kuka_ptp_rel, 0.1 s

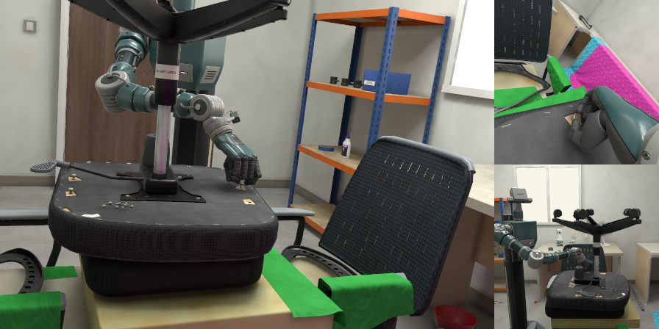R joints 58 -19 -86 68 51 -50 9, 374 408 822, 1 9 -100, 18 98 9, 4, tips 18 33 105, 18 61 107, 6 44 73, -10 40 65, -21 39 59. Torso joints 672. Camera 1526 888 1144, -91 -37 -21, -40 91 11

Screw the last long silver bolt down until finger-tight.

PTP_REL {A1 -0.14, A2 -0.07, A3 -0.08, A4 -0.25, A5 -0.03, A6 0.19, A7 -0.12}
GRIP(4.7)
SET_thumb({thumb_x 0.0, thumb_y -0.9, thumb_z 0.3})
SET_ring({ring_x 0.1, ring_y -0.1, ring_z 1.2})
SET_little({little_x -0.4, little_y 0.0, little_z 1.2})
